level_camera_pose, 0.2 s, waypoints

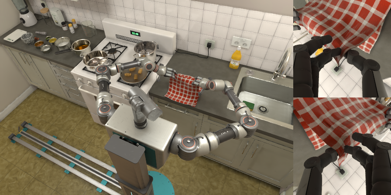R 287 1238 1165, -37 62 69, -73 -65 20, 0, tips 0 -8 144, 23 28 147, 0 8 142, -23 28 147. L 102 1236 1263, 78 62 8, -57 65 49, 0, tips 0 8 144, 23 -28 146, 0 -8 142, -23 -28 146. Base. Camera 2301, -6 76 65, 100 8 0
R572809541463562569427435520000t500500500i500500500m500500500r500500500 L526809566578562508443565549000t500500500i500500500m500500500r500500500 B500500500

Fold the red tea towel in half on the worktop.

R574812544464562570433431527000t500505498i500499500m500491495 L527812569578562509441570540000t500494498m500509496
